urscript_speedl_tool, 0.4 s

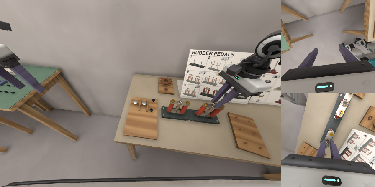R 359 358 262, 0 100 0, -13 0 99, 19. L -459 272 277, 0 100 0, 98 0 -20, 92. Base. Head -1 48. Camera 500, 0 75 67, 100 0 0

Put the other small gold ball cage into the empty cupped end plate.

speedl(in_tool([0.000, 0.000, 0.014, 0.00, 0.00, 0.00]), a=5) # right
rq_move(255) # right
speedl(in_tool([0.000, 0.000, 0.000, 0.00, 0.00, 0.00]), a=5) # left
rq_move(72) # left
set_base([0.000, 0.000, 0.000])
set_head([0.00, 0.00])
